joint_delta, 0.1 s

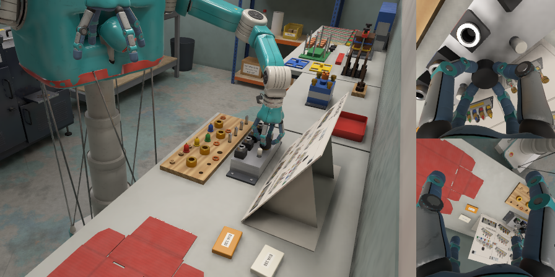R joints 96 60 -63 103 110 -103 -22, 417 -199 1242, 0 0 -100, 0 100 0, 126, tips 0 -73 123, 72 0 123, 0 72 123, -72 0 123. L joints 60 48 -73 76 -102 73 146, 517 289 883, 0 0 -100, -27 96 -1, 33, tips 0 22 122, 24 0 122, 0 -24 123, -23 0 123. Torso joints 545. Base. Camera 1009 -571 1434, -57 65 -50, 73 68 6

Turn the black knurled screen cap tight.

R500501500501500500501500 L509503484503509492212485t500489495i485500493m500516493r516500493 B500500500
